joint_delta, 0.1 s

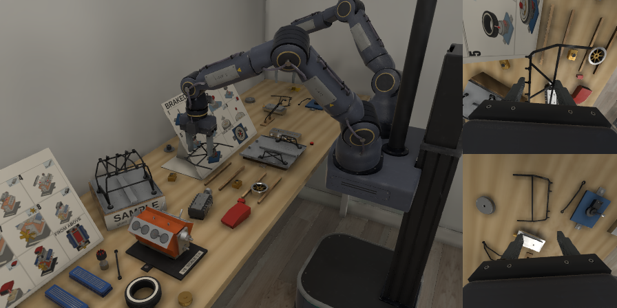R joints 9 41 -7 68 -16 67 55, 566 -358 138, 0 1 -100, -89 -45 0, 70. L joints 26 32 9 78 -26 66 -93, 502 419 148, -1 0 -100, -99 -12 0, 61. Torso joints 503. Base. Camera -174 1265 751, 47 -72 -50, -84 -53 -3

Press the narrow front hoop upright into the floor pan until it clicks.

R544557490417516510492500 L500500500500500501500490 B500500500
